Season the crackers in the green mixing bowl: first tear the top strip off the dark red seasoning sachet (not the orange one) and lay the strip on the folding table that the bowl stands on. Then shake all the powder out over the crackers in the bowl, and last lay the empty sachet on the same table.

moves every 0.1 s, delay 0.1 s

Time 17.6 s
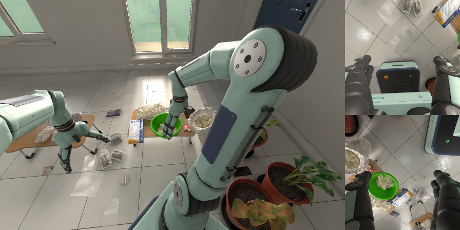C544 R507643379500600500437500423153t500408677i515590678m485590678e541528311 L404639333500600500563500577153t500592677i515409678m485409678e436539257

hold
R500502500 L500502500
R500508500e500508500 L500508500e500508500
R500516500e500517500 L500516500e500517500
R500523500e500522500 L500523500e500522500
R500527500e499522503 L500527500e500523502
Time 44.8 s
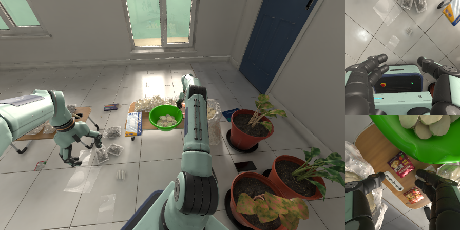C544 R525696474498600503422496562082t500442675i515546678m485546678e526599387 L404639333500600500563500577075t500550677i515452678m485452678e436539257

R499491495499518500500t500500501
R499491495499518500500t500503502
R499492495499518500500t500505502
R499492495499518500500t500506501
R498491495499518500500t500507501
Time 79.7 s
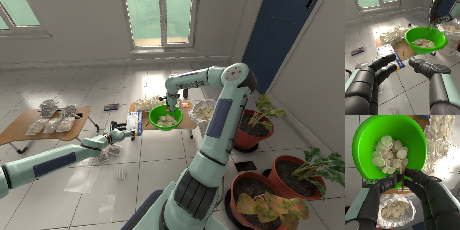C544 R495666444492593536480463591000t500488676i515511678m485511677e558565361 L429664392525550583596500471030t500527677i515474678m485475678e374591263

R537496537499501500500e513523510
R537496538499502500500e509522510
R536497537e506523511
R535503535500501499500e504526513
R532512532500501499500
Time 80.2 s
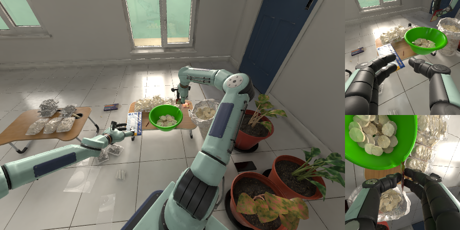C544 R516664466493594534482466592000t500488676i515511678m485511677e564577366 L429664392525550583596500471030t500527677i515474678m485475678e373591263

R521527523
R511539512
R503545504
R501545501
R499542500
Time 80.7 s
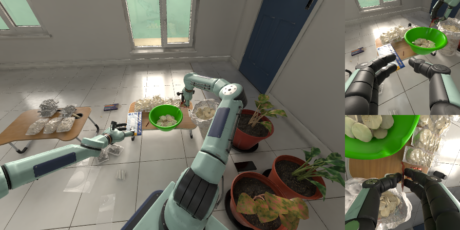C544 R524682474493594533483466593000t500488676i515511678m485511677e565592373 L429664392525550583596500471030t500527677i515474678m485475678e374591263

R499538499
R499532499
R500526499
R500518500
R500512500t500518491i500486494m500486494
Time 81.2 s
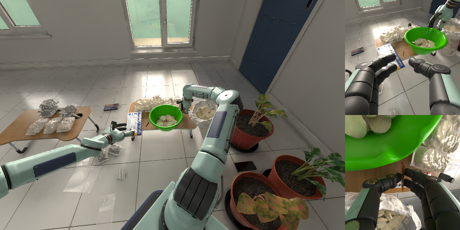C544 R524698474493594534483466592000t500488676i515511678m485511677e565602376 L429664391525550583596500471030t500527677i515474678m485475678e374591263

R500506500t500506497i500495498m500495498
Rt500499500i500501500m500501500
hold
R500500500i500501500m500501500
Rt500500499
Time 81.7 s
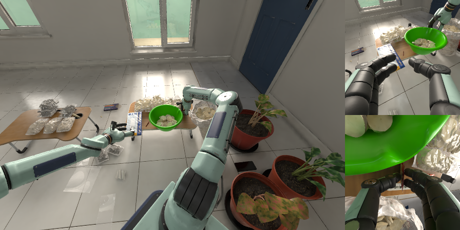C544 R524702474494594534483466592005t500486676i515513678m485513678e565604376 L429664392525550583596500471030t500527677i515474678m485475678e373591263

Rt500498499i500502499m500502499
Rt500493500i500507500m500507500
Rt500490500i500510500m500509500
Rt500493500i500507500m500506500
Rt500497500i500503500m500503500
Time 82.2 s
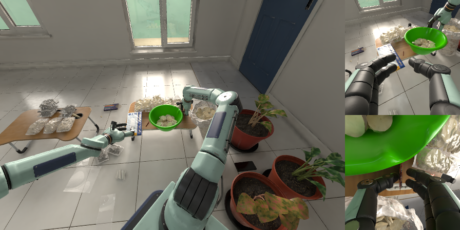C544 R524702474494594534483466592020t500478676i515520678m485520678e565604376 L429664392525550583596500471030t500527677i515474678m485475678e373591263

hold
hold
hold
R501499496t500496500i500504500m500504500
R502499492
R502499489
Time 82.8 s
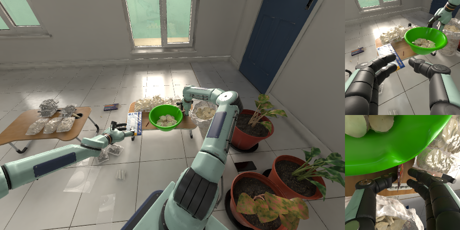C544 R525702473494594534483466592026t500475676i515523678m485523678e566603376 L429664392525550583596500471030t500527677i515474678m485475678e373591263

R502499487
R503499485
R503495484
R502483487
R502470491
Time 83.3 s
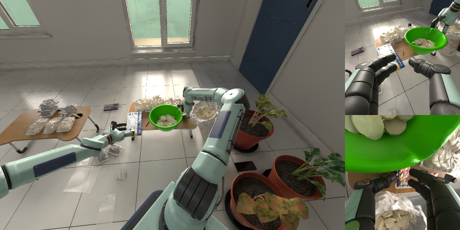C544 R526700465494594534483465592031t500473676i515526678m485525678e569598372 L429664392525550583596500471030t500527677i515474678m485475678e373591263

R501461495
R501458496e502478490
R500455498
R500453498
R500451498
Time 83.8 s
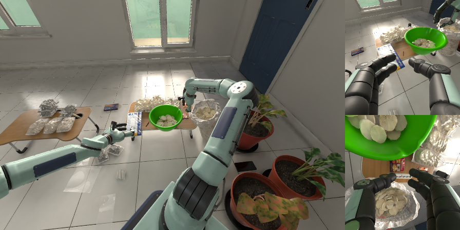C544 R526681463494594534483465592031t500473676i515526678m485525678e571585366 L429664392525550583596500471030t500527677i515474678m485475678e373591263

R500450498
R501450498
R501451498
R500460499
R500473499
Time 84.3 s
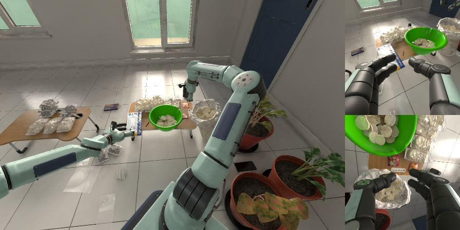C544 R527652462493594534483465592031t500473676i515526678m485525678e568571360 L429664392525550583596500471030t500527677i515474678m485475678e373591263

R500487500
hold
R500500500
hold
hold
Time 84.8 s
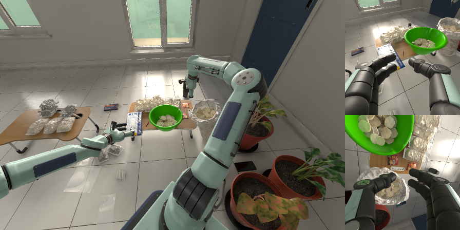C544 R527647462494594534483466592031t500473676i515526678m485525678e567568358 L429664392525550583596500471030t500527677i515474678m485475678e373591263

hold
hold
hold
hold
hold
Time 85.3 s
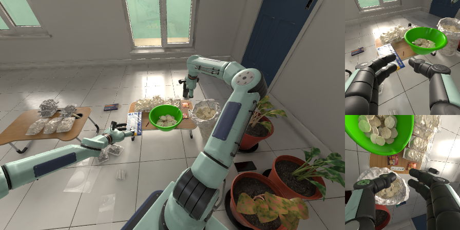C544 R527647462494594534483466592031t500473676i515526678m485525678e567568358 L429664392525550583596500471030t500527677i515474678m485475678e373591263

done
